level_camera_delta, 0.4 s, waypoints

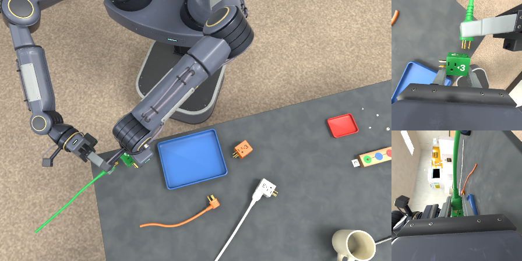R -259 819 134, 80 17 -58, -20 98 1, 24. L -190 833 184, -20 98 0, -66 -14 74, 44. Camera 936, -1 96 29, 100 1 0

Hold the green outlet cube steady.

R503500502500500500476 L500500500500500500490
